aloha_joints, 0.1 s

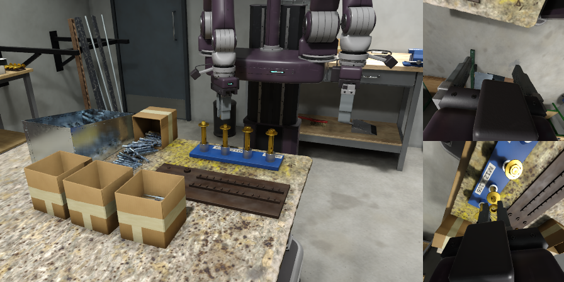R joints -26 19 32 111 -1 18 -107, 349 -50 154, 1 0 -100, 72 70 1, 18. L joints 19 15 26 107 0 32 -109, 388 306 215, 0 0 -100, -100 0 0, 94. Torso joints 906. Base. Camera 1328 311 509, -85 -35 -39, -37 93 -2
[0.340, 0.266, 0.452, 1.861, 0.003, 0.559, -1.908, 1.00, -0.452, 0.337, 0.551, 1.929, -0.025, 0.314, -1.864, 0.20, 0.906, 0.000, 0.000, 0.000]

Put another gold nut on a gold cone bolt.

[0.340, 0.267, 0.452, 1.860, 0.003, 0.559, -1.909, 1.00, -0.465, 0.329, 0.558, 1.940, -0.011, 0.302, -2.345, 0.11, 0.906, 0.000, 0.000, 0.000]
